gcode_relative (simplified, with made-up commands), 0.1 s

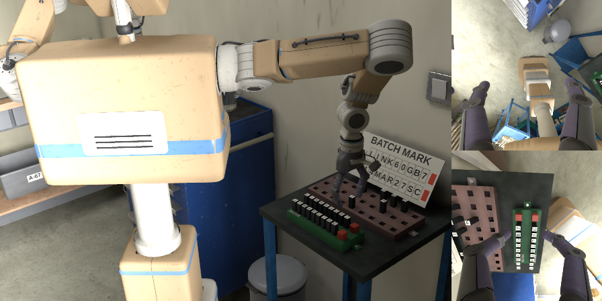R 86 -517 149, 0 0 -100, -64 77 0, 55, tips 0 -36 146, 0 35 146. L 397 99 388, 0 0 -100, 0 -100 0, 126, tips 0 75 146, 0 -74 147. Base. Camera -1059 -342 859, 89 11 -44, 9 -99 -8

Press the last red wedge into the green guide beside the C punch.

M2
